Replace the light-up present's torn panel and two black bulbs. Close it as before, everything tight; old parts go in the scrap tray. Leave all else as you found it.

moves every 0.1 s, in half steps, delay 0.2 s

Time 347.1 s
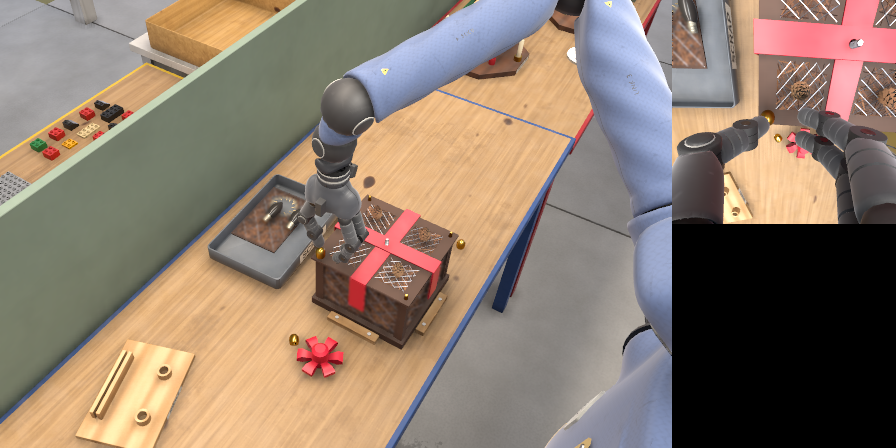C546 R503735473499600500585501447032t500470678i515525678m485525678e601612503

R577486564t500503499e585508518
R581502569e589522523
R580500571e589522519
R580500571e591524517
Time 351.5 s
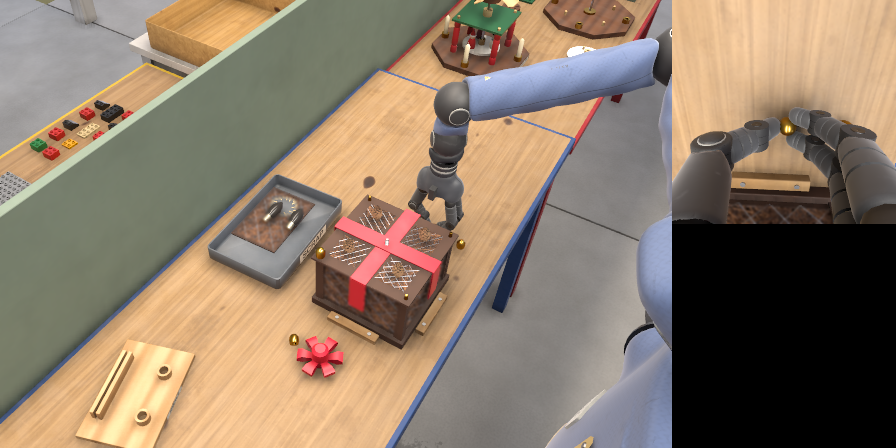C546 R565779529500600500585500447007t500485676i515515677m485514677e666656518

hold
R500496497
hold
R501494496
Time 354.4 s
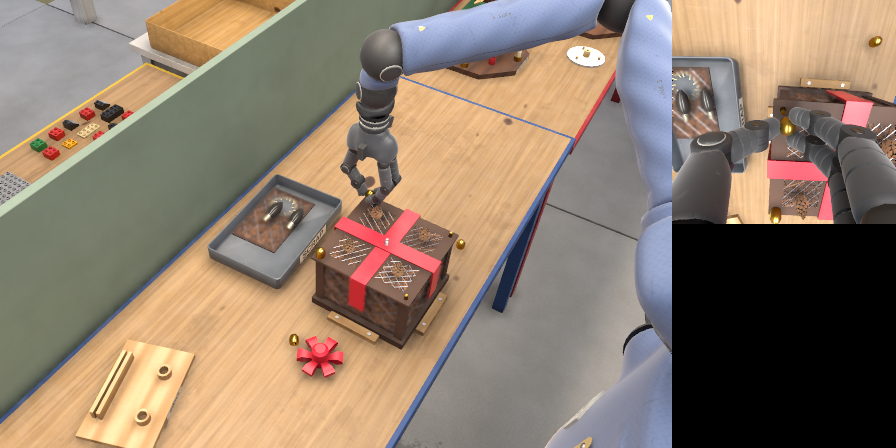C546 R523739515500600500585500447007t500485676i515515677m485514677e629626514

R500498507
R500498507
R500498507
R501502506
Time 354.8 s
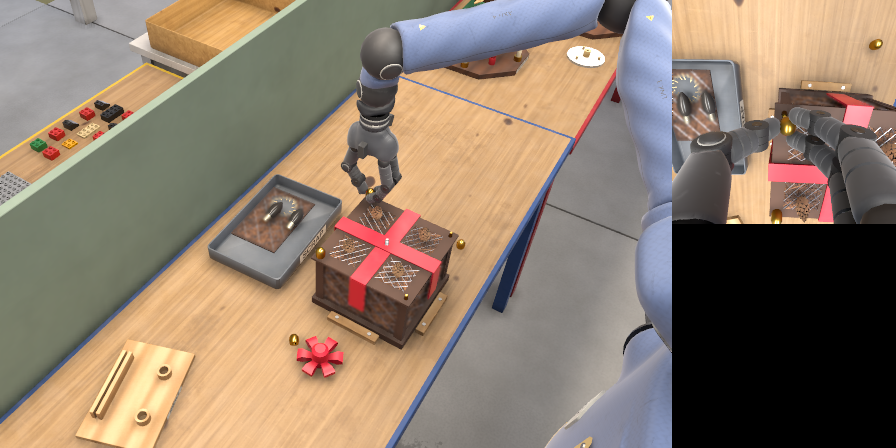C546 R524739516500600500585500447007t500485676i515515677m485514677e629626514

R502504501
R501506498
R501506496
R501506496
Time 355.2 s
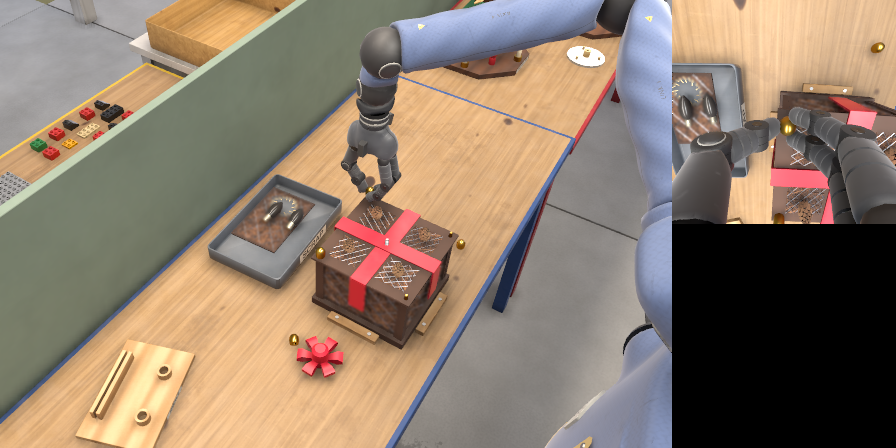C546 R524740518500600500585500447007t500485676i515515677m485514677e629627514

R500506497
R501506498
hold
hold
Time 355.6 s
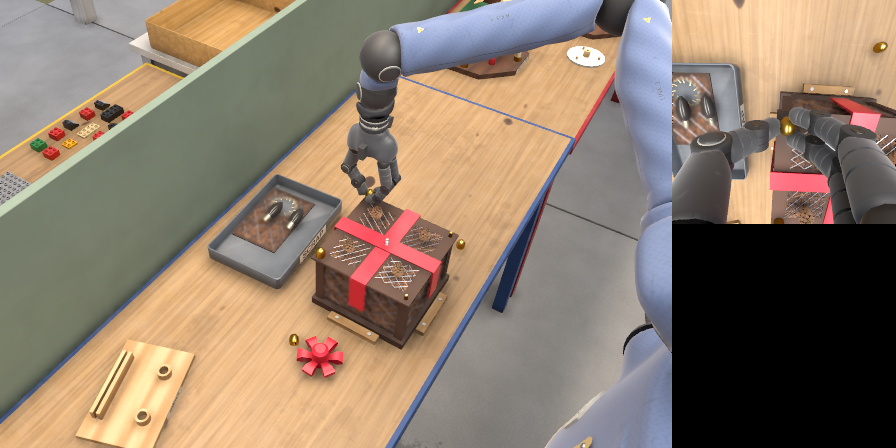C546 R524742518500600500585500447007t500485676i515515677m485514677e629628515

Ri500491497m500493498
hold
hold
Rt500507498i500494498m500495499
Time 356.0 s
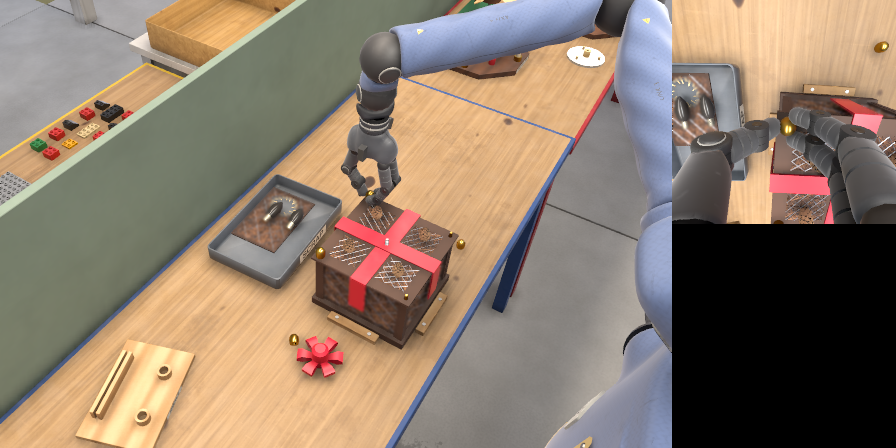C546 R524743518500600500585500447006t500485676i515515677m485514677e629628515

Rt500502499i500498499m500498499
Rt500499500i500501500m500501500
Rt500498500i500502500m500502500
Rt500497500i500503500m500503500
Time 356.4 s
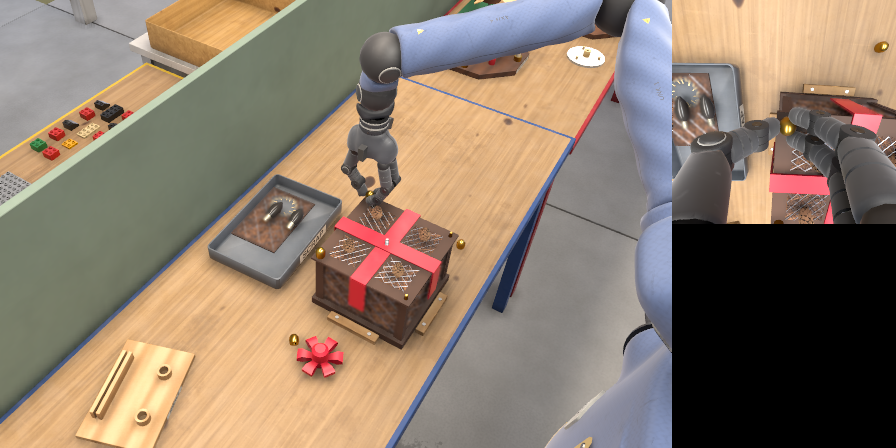C546 R524743518500600500585500447008t500484676i515515677m485514678e629628515

R500494497t500496500i500504500m500504500
R501478496t500495500i500505500m500506500
R503462492i500503500
R514464483t500497500e518486495
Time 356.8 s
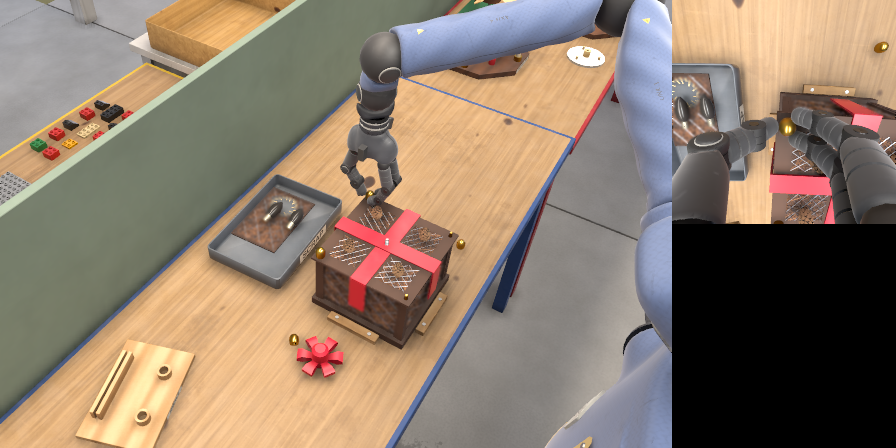C546 R524743518500600500585500447014t500481676i515518678m485517678e629628515

R528478478i500501500e527492497
R529492479
R522504483
R510510490
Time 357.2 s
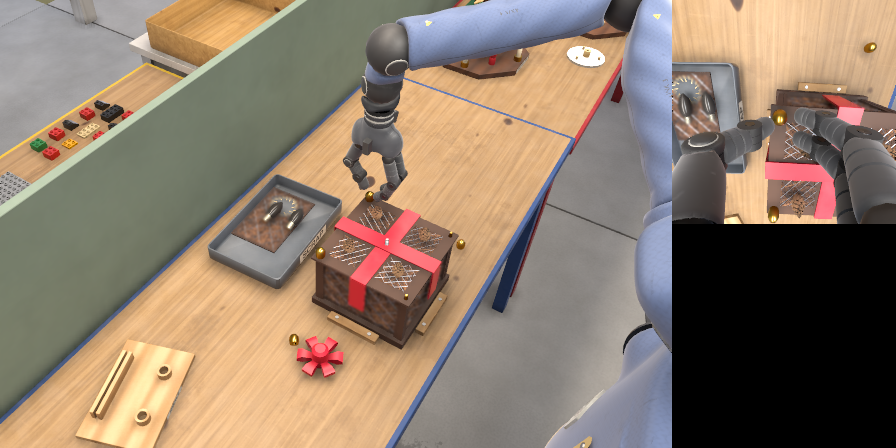C546 R527737516500600500585500447022t500477676i515521678m485522678e633625514

R503514495
R502518497t500500501
R502522497
R502522497t500498502
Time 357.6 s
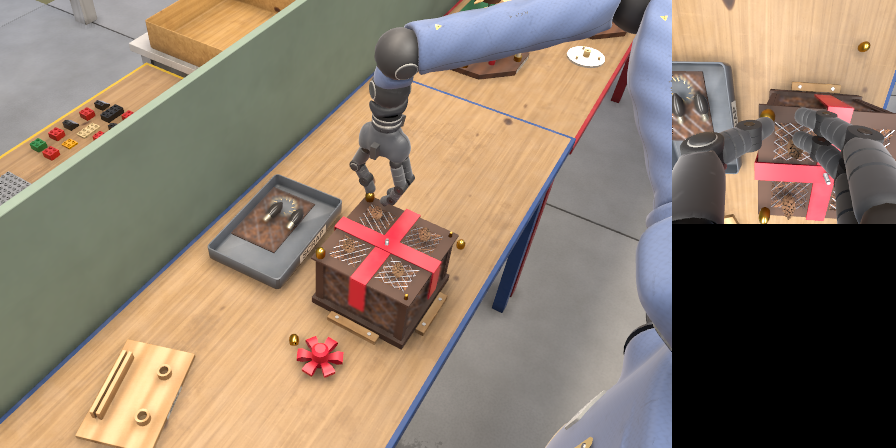C546 R529738514499600501585501447022t500477675i515522678m485522678e635626514

hold
R505520496
Rt500497503
R505516496t500492503i500504500m500504500
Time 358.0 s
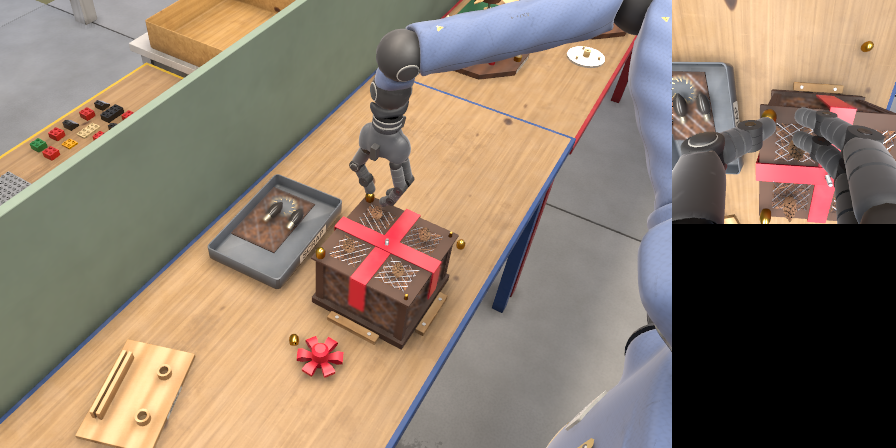C546 R529738514498600502585502447021t500478675i515522678m485522678e636627514

R505498496t500491503
R508476496t500491503
R527452500e525482493
R554438499t500501499e556482490
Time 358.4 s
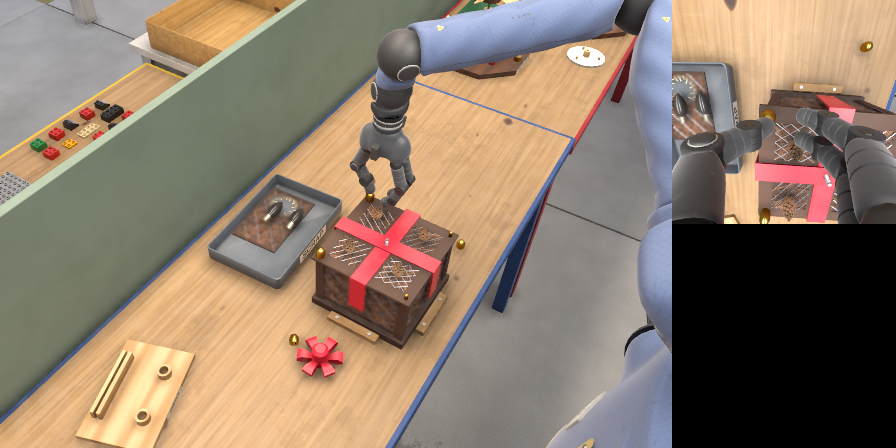C546 R530738514498600501585502447028t500474677i515524678m485525678e636627514

R582460502t500503498e581504496
R600490504e595528501
R603512507e598540500
R600524507e597546498
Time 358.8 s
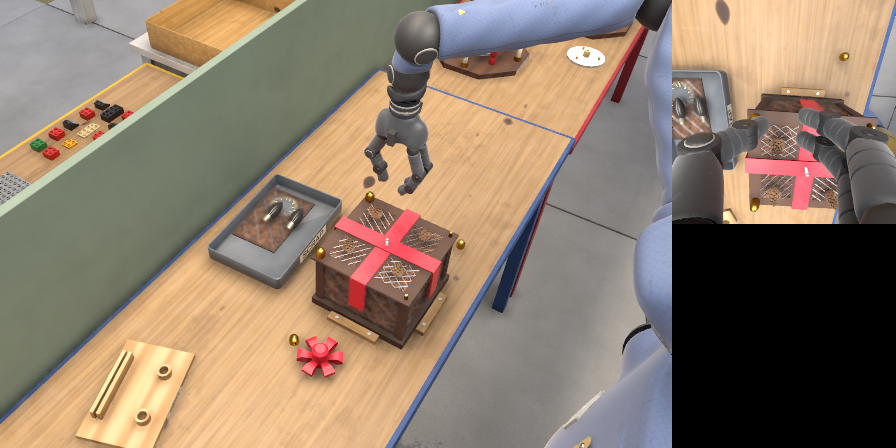C546 R540729515499600500585501447032t500472677i515526678m485526678e648625513

R594542505
R584556503
R572572502
R564580503
